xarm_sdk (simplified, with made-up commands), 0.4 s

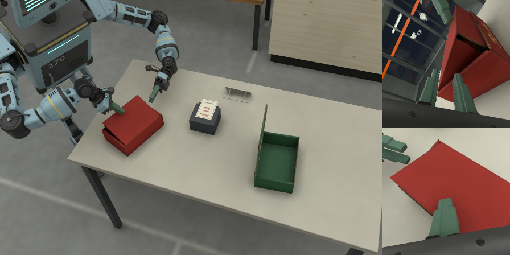R 517 5 136, 34 46 -82, 80 -60 0, 0. L 538 165 104, 39 -91 -12, -35 -2 -94, 23. Base. Camera 1629 -488 1445, -48 39 -78, 69 72 -7
right.set_servo_cartesian([517.4, 5.4, 136.0, 179.9, -34.8, 53.3])
right.set_gripper_position(0)
left.set_servo_cartesian([537.7, 165.2, 104.4, -97.5, -19.3, -154.6])
left.set_gripper_position(176)
base.move(0.0, 0.0, 0.0)

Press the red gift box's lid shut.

right.set_servo_cartesian([508.9, 5.2, 108.9, 180.0, -34.7, 53.2])
right.set_gripper_position(1)
left.set_servo_cartesian([535.6, 211.3, 122.7, -97.5, -19.3, -154.6])
